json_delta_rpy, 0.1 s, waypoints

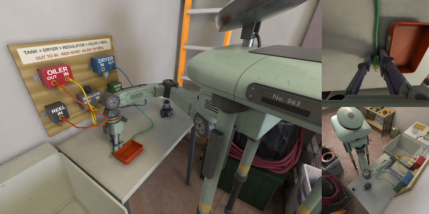R 532 308 21, -12 9 -99, -94 -33 8, 21. Base. Camera -76 476 577, 70 -52 -49, -60 -80 -1

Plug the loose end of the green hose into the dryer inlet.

{"arm": {"position": {"x": -0.3, "y": 0.0, "z": 0.0}, "rotation": {"roll": -0.5, "pitch": 0.7, "yaw": 0.0}, "grip": 0.00}, "base": {"forward": 0.1, "left": -0.1, "turn_left": 0.0}}
